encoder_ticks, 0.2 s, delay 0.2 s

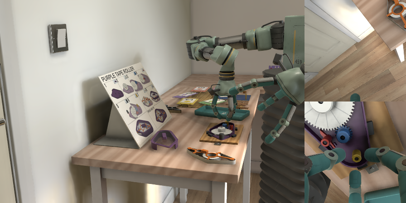R joints 80 45 -93 139 -137 108 -21, 328 -173 54, 0 0 -100, -16 -99 0, 31, tips 0 -24 146, 20 11 146, -21 12 146. L joints 31 58 -9 121 -126 89 -126, 505 280 203, 57 -52 -64, -72 -69 -8, 142, tips 0 82 147, 71 -41 147, -71 -41 147. Torso joints 330. Base. Camera 1013 1015 441, -30 -93 -23, -95 31 -4
2958,2555,990,3625,491,3276,1806,31,0,-24,146,20,11,146,-21,12,146,2406,2705,1945,3427,610,3066,616,142,0,82,147,71,-41,147,-71,-41,147,330,0,0,2048

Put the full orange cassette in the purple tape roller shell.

3012,2406,993,3450,561,3264,1661,34,0,-24,146,22,12,146,-22,13,146,2406,2705,1945,3427,610,3066,616,142,0,82,147,71,-41,147,-71,-41,147,330,0,0,2048
